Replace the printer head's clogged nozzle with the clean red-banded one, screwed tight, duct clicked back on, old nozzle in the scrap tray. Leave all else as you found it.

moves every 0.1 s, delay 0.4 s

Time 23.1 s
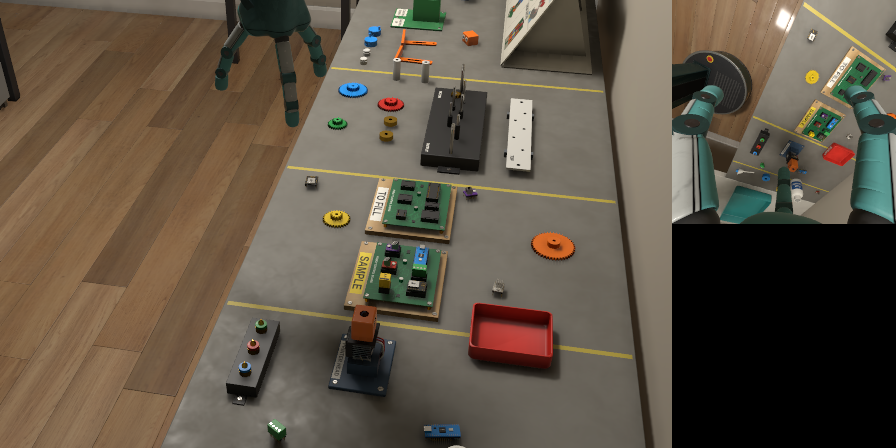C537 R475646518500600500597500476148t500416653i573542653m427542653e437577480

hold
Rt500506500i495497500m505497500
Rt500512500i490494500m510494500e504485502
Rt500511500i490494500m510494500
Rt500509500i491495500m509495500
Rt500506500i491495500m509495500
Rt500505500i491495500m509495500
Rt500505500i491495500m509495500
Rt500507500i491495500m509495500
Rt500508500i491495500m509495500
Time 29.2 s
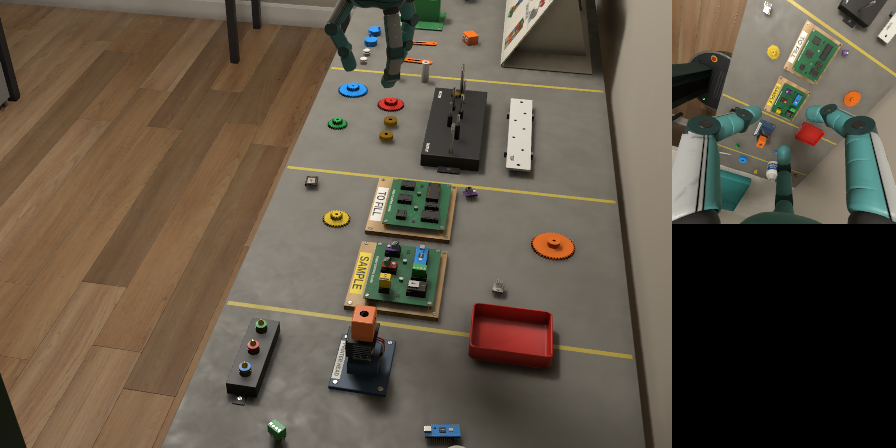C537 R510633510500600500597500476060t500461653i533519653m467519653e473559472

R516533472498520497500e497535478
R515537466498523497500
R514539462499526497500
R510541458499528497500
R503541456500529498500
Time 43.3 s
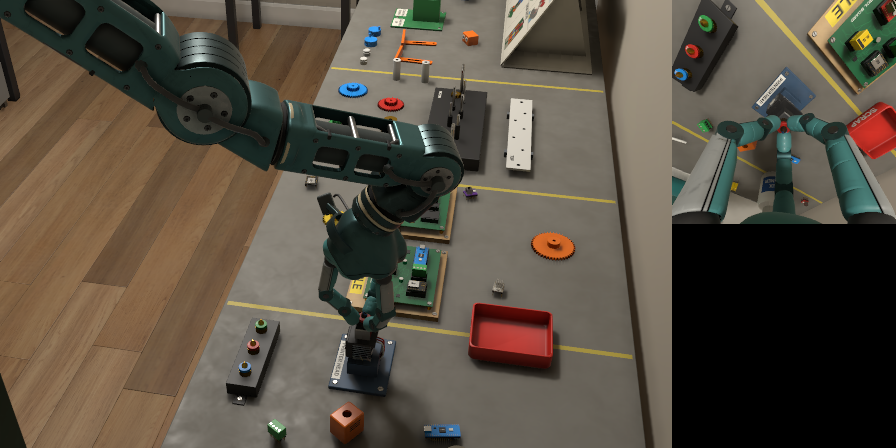C537 R505689447501600501599499513010t500486652i511506652m489506652e462603437

R499499500500442499500i478486484m521487485
R499500500500442499500i479486484m521487485
R499500500500441499500i479486484m521487485
R499499500500441499500i478486484m521487485
R499499500500441499500i478486484m521487485
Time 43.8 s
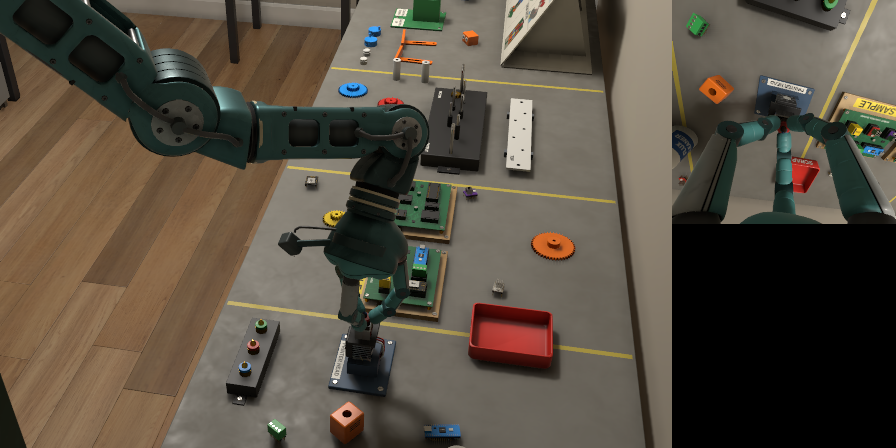C537 R504689447500600501536499593010t500486652i511506652m489506652e453610443

R499500500501442499500i478486484m521487485
R499499500501442499500i478486484m521487485
R499499500501444499500i478485484m521487485
R500499500501452498500i478485484m521486485
R500499500501462498500i479485484m521486485
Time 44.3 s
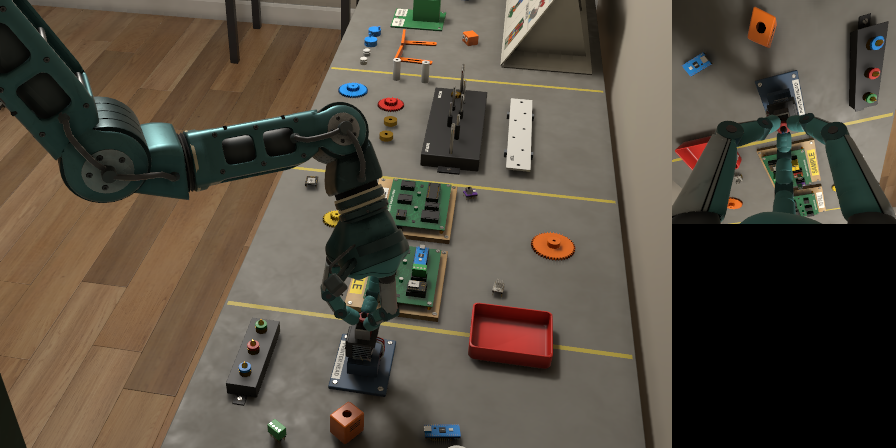C537 R504689447498600500435498576010t500486652i511506652m489506651e434622439

R500499500501478498500i478485484m521486485
R501499500501492499500i479485484m521487485
Ri479485484m521486485
Ri479485484m521486485
Rt500515492i482488488m517489489
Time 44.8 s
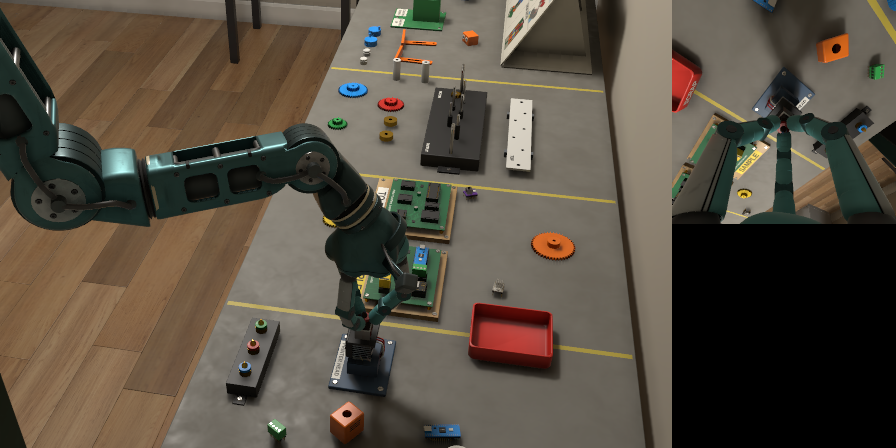C537 R504689447498600499400498500010t500486652i511506652m489506651e424626433

R500499500501501500500t500506497i493495496m507496496
R500499500501502500500t500499500i501500500m499500500
R500500500500503500500t500499500
R500500500500505500500t500499500i501501500m499501500
R500500500500512500500t500498500i501501500m499501500
R500500500500522500500t500495500i505503500m495503500
